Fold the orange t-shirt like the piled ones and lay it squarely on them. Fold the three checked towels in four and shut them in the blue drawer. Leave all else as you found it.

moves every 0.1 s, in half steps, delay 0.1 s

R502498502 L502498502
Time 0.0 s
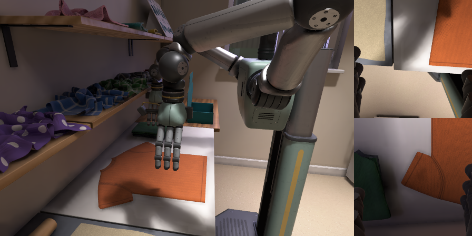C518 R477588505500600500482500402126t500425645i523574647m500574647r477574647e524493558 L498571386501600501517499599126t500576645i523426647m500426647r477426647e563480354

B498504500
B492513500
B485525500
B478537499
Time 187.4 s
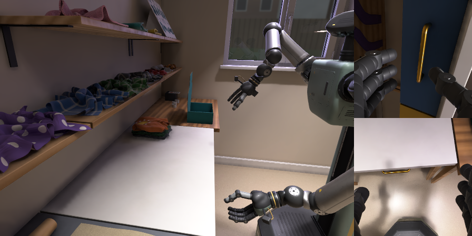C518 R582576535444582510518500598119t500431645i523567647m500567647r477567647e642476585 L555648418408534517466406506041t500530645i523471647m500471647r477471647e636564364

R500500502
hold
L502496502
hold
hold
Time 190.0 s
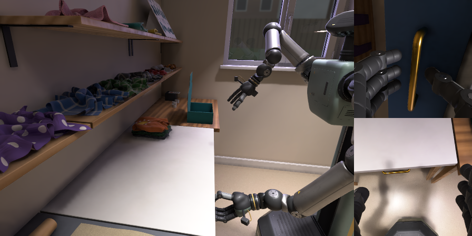C518 R581576535444582510518500598119t500431645i523567647m500567647r477567647e642476585 L537650421406528517472404505030t500525645i523477646m500477647r477477646e628569372

hold
Lt500499500i500501500m500502500r500501500
Lt500495500i500504500m500506500r500504500
hold
Lt500495500i500504500m500506499r500504500
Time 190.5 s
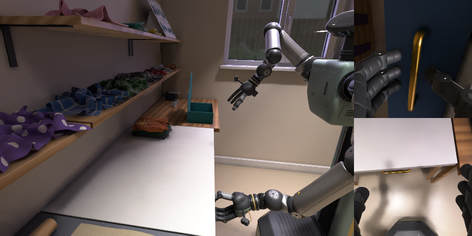C518 R582576535444582510518500598119t500431645i523567647m500567647r477567647e642476585 L537650421405527517473404505027t500524645i523478646m500479647r477478646e628569372

Lt500495500i500504500m500506499r500504500
Lt500495500i500504500m500505500r500504500
Lt500495500i500504500m500504500r500504500
Lt500495500i500504500m500504500r500504500
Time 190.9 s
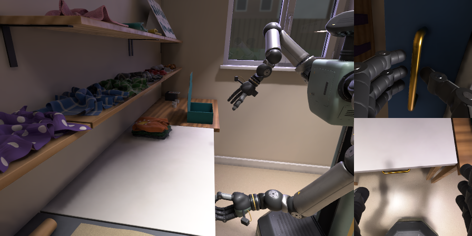C518 R582576535444582510518500598119t500431645i523567647m500567647r477567647e642476585 L537650421405527517473404505014t500518645i523483646m500486646r477483646e628569372

Lt500496500i500504500m500505500r500504500
Lt500498500i500504500r500504500
Lt500501500i500504500m500505500r500504500
Li500504500m500505500r500504500
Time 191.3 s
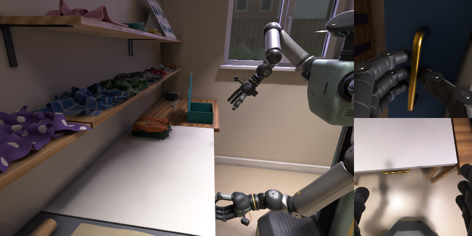C518 R582576535444582510518500598119t500431645i523567647m500567647r477567647e642476585 L537650421405527517473404504006t500514645i523487646m500491647r477488646e628569372

Li500504500m500500499r500504500
Li500504500m500499499r500504500
Li500504500r500505500
Lt500499500i500499500r500501500
Lt500487495i500505498m500507498r500506497
Lt500475487i500512494m500513494r500512493
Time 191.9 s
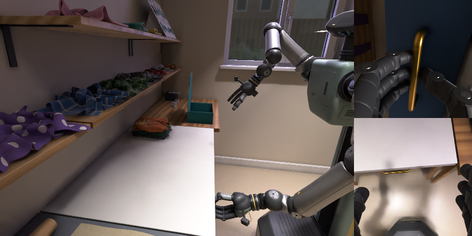C518 R581576535444582510518500598119t500431645i523567647m500567647r477567647e642476585 L537651421405527517473404505007t500516645i523492647m500491646r477492647e628570372

Lt500469481i500517491m500518492r500517491
Lr500517491
Lt500475484i500516492m500517492r500517491
Lt500479488m500514493r500513494
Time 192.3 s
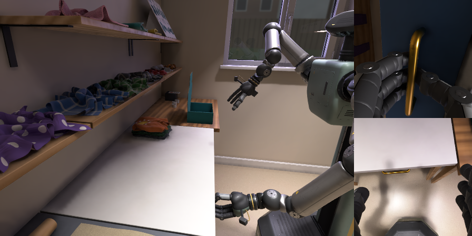C518 R581576535444582510518500598119t500431645i523567647m500567647r477567647e642476585 L536650421405527517473404504000t500505641i523498644m500496645r477498644e627570372

Li500512495
Lt500479487
Li500513494m500517492r500514493
Lt500478486i500513493m500518491
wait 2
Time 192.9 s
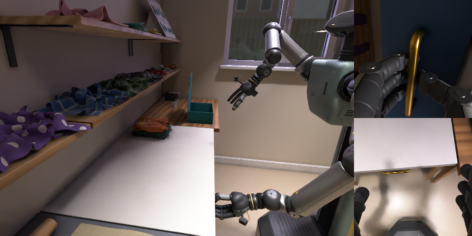C518 R581576535444582510518500598119t500431645i523567647m500567647r477567647e642476585 L536650421405527517473404504000t500505641i523499644m500494647r477498645e628570372

L518498498
L522498497
L526498496500500498500
L528498496
L530498496500500498500
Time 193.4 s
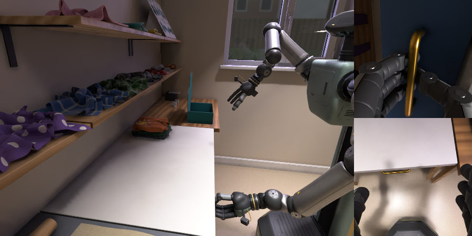C518 R581576535444582510518500598119t500431645i523567647m500567647r477567647e642476585 L538650421405527517473404504000t500505641i523499644m500494647r477498645e628569372

L530498496
L530498496500500498500i500513493r500514492
L530498496t500477484i500511494r500512493
L529498494498500498500r500512494
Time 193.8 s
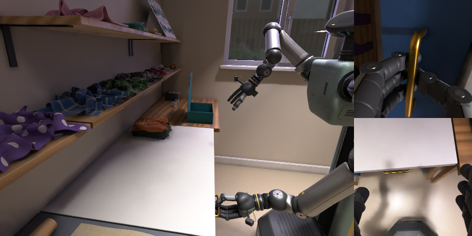C518 R581576535444582510518500598119t500431645i523567647m500567647r477567647e642476585 L542650420406528517472404505000t500504641i523501644m500494647r477500644e630569370

L529496494t500477485
L530498496500500498500
L528498496500500498500
L527498494500500498500
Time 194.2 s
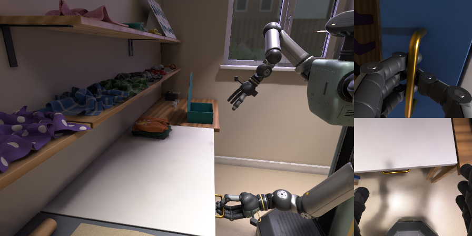C518 R581576535444582510518500598119t500431645i523567647m500567647r477567647e642476585 L545650420406529517471404505000t500503641i523501643m500493647r477501644e631568369

L525498494500500498500m500520490
L523498495
L520496496500500498500
hold
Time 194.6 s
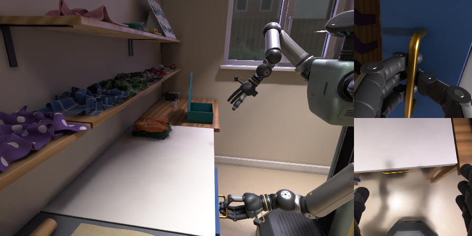C518 R581576535444582510518500598119t500431645i523567647m500567647r477567647e642476585 L548650419406530517470405505000t500503641i523502643m500493647r477502644e633568368

hold
hold
L518498496500500498500
L525498494499500496500
L538498494499500494500
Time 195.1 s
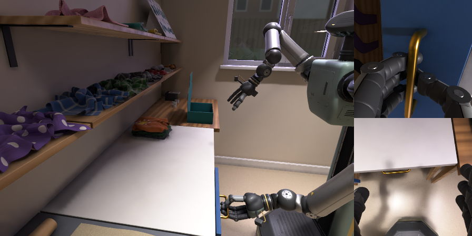C518 R581576535444582510518500598119t500431645i523567647m500567647r477567647e642476585 L550650419407531517469405505000t500503640i523502643m500493647r477502644e633567367

L545498492498500492500i500509496
L551498489498500490500
L553496488498500490500
L555498490497500488500
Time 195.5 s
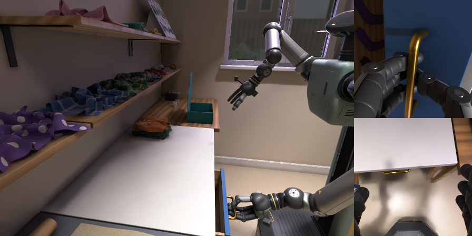C518 R581576535444582510518500598119t500431645i523567647m500567647r477567647e642476585 L557651418409537517464407506000t500503640i523503643m500493647r477502643e636564364

L555498488497500488500i500509495
L557498488497500488500
L557498488497500486500
L555496488497500486500
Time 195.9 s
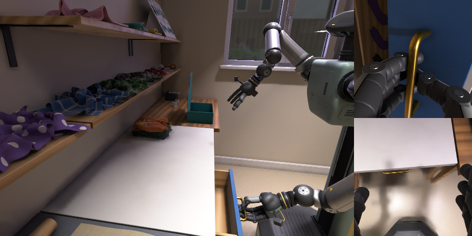C518 R581576535444582510518500598119t500431645i523567647m500567647r477567647e642476585 L567651416412545516456410508000t500503640i523503643m500493647r477503643e640560360

L555496488497500484500
L555496488497500484500
L555496488497500484500
L555496488497500484500
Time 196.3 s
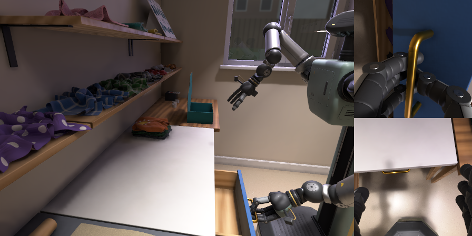C518 R581576535444582510518500598119t500431645i523567647m500567647r477567647e642476585 L576651414417554515447416509000t500502640i523503643m500493647r477503643e645555357

L553496488497500484500
L551496489497500484500
L546496488497500486500
L539496489498500490500r500508496
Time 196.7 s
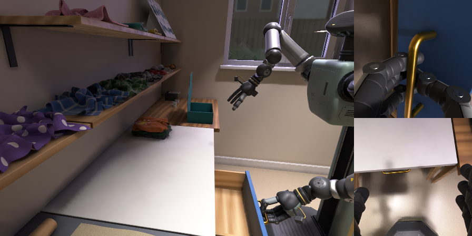C518 R581576535444582510518500598119t500431645i523567647m500567647r477567647e642476585 L585652413424563514438422511000t500502640i523504643m500492647r477504643e650550354

L531496491498500492500
L521494493m500521489
hold
hold
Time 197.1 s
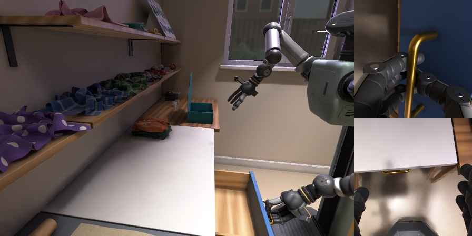C518 R581576535444582510518500598119t500431645i523567647m500567647r477567647e642476585 L589652412427566514435425511000t500502640i523504643m500492647r477504643e653547353

L515494495498500498500
L519494494497500497500
L525494492499500494500
L529494492498500492500
L535494490498500492500
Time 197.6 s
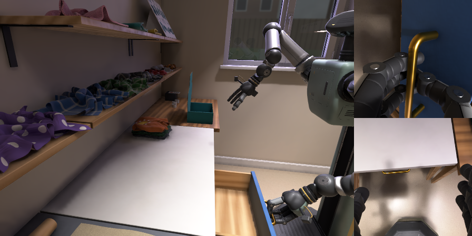C518 R581576535444582510518500598119t500431645i523567647m500567647r477567647e642476585 L591652412428569513432427512000t500502640i523504643m500492647r477504643e654546352

L537494490498500492500
L537494490498500490500
L537494490498498490500
L535494490496500493500i500508495
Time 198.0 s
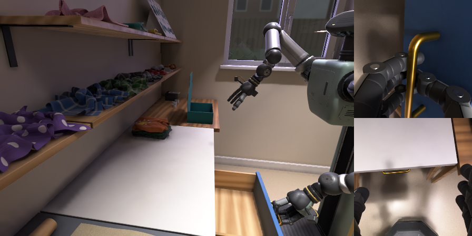C518 R581576535444582510518500598119t500431645i523567647m500567647r477567647e642476585 L597652411433573513428432513000t500502640i523504643m500492647r477504643e656543351

L535494490496500493500
L535494490498500490500t500479486
L531494491498500492500
L526492490499500494500
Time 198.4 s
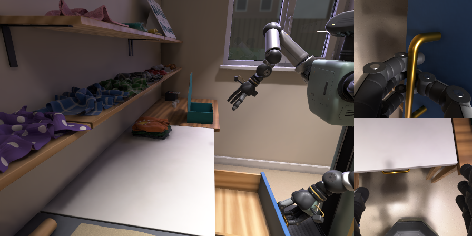C518 R581576535444582510518500598119t500431645i523567647m500567647r477567647e642476585 L602653410437577512424436514000t500502640i523504642m500492648r477505643e659541350

L523492491t500479486
hold
L511494494498498498500
hold
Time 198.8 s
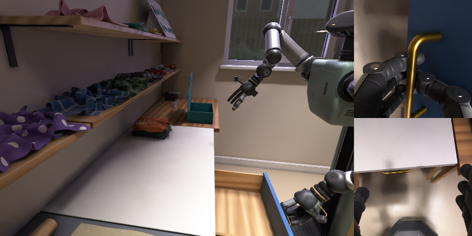C518 R581576535444582510518500598119t500431645i523567647m500567647r477567647e642476585 L604653410439578512423438514000t500502640i523505642m500492648r477505643e660539350

Lm500522489
hold
L513492495
L517492494
L523492493500500498500
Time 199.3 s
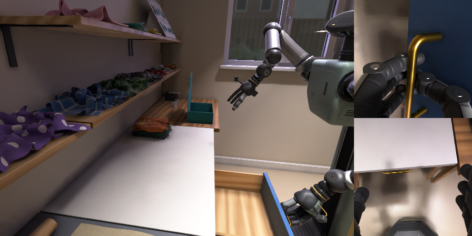C518 R581576535444582510518500598119t500431645i523567647m500567647r477567647e642476585 L604653410439579511423438514000t500502640i523505642m500492648r477505643e660539350

L527492492
L529492492500500498500
L531492491
L530492489497500497500
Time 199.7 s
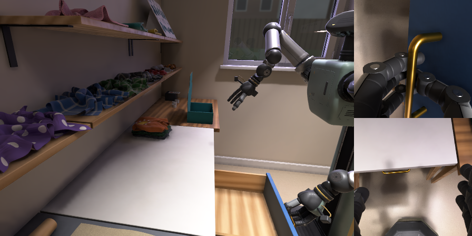C518 R581576535444582510518500598119t500431645i523567647m500567647r477567647e642476585 L608653409440579512422439514000t500502640i523505642m500492648r477505643e661539350

L530492489
L530492489
L528492490500498498500
L525492491
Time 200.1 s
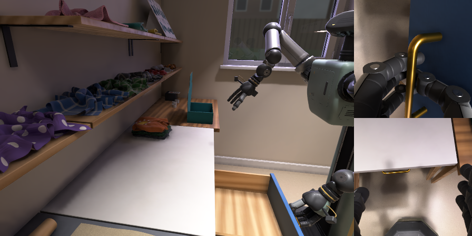C518 R581576535444582510518500598119t500431645i523567647m500567647r477567647e642476585 L612653408441580511421440514000t500501640i523505642m500492648r477505643e662538349

L519492492498500498500
L515492493
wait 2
Lt500489494i500504498m500512496r500504498
L509494494t500501500i500501500m500501500r500501500
Li500499500m500500499r500499500
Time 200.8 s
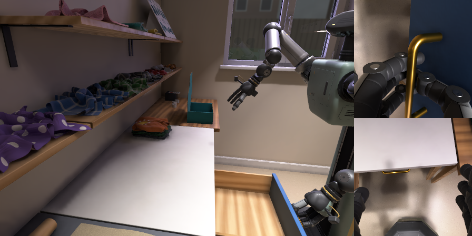C518 R581576535444582510518500598119t500431645i523567647m500567647r477567647e642476585 L614653408442581511421441514000t500502641i523504643m500492648r477505643e663537349

Lm500500499
Lt500499499i500500499m500499499r500499499
Lt500499499i500500499
Lt500503499i500495499m500496499r500495499
Lt500512501i500484501m500493499r500484501
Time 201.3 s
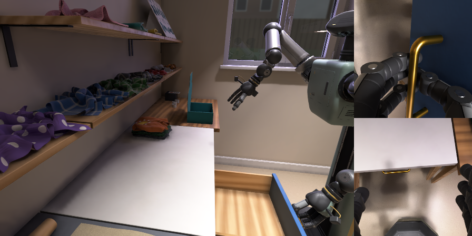C518 R581576535444582510518500598119t500431645i523567647m500567647r477567647e642476585 L614653407442581510421441514000t500505642i523502643m500490648r477502644e663537349

Lt500520502i500480502m500491500r500477502
Lt500522503i500478503m500490500r500478503
Lt500514502i500486502m500491500r500486502
Lt500506501i500493501r500494501
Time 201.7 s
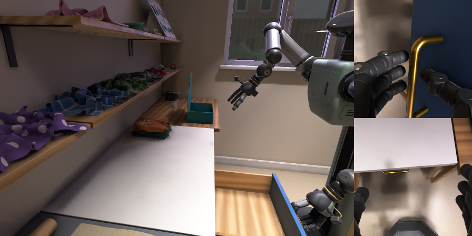C518 R582576535444582510518500598119t500431645i523567647m500567647r477567647e642476585 L615652407442581510420441514023t500521644i523483645m500481647r477482645e664536349

L498496502t500506502i500498501m500497500
hold
Lt500507502
Lt500508502
L495498503t500509502
hold
Lt500510502
L493498504t500511502
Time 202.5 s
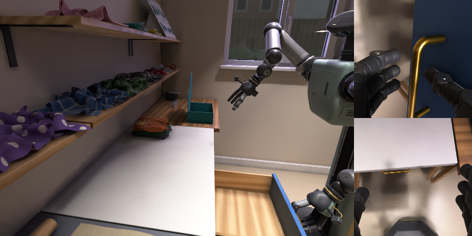C518 R582576535444582510518500598119t500431645i523567647m500567647r477567647e642476585 L615653407442581510420441514031t500524644i523476647m500475647r477476646e664536349

hold
L491498506t500512502
Lt500513503
hold
Lt500514503
Lt500514502
Lt500514502
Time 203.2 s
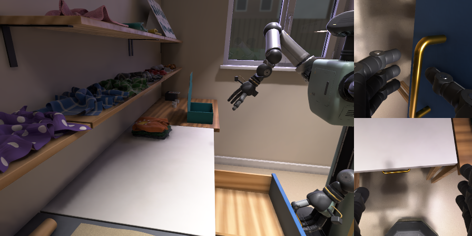C518 R582576535444582510518500598119t500431645i523567647m500567647r477567647e642476585 L615653407442581510420441514032t500526645i523476647m500475647r477476646e663537349

hold
L493496506t500514502
L497490505
L503484503t500514502
L508478500t500514501
L512476499
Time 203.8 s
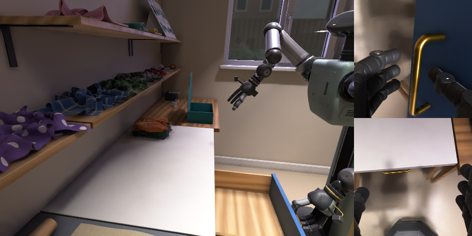C518 R581576535444582510518500598119t500431645i523567647m500567647r477567647e642476586 L616651407442581510420441514037t500530646i523476647m500475647r477476646e664536349

L514476499t500509501
L516478499t500505500e524482497
L514484499t500501500
R502498502 L510490500t500491499
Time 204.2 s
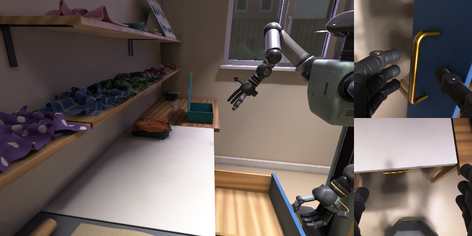C518 R581576535444582510518500598119t500431645i523567647m500567647r477567647e642476586 L619647407442581510421441514046t500539646i523476647m500475647r477476646e668531349

Lt500488499
Lt500489499
hold
hold
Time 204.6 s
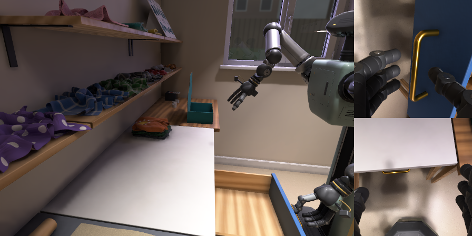C518 R581576535444582510518500598119t500431645i523567647m500567647r477567647e642476586 L620646406442581510421441514035t500529645i523476647m500475647r477476646e670530349

R502496502e501492494 L502494502
R502484502e501482494 L502484502e502484500
R502470502e500470498 L502470500e502470500
R502458502e500462500 L502456500e502456500
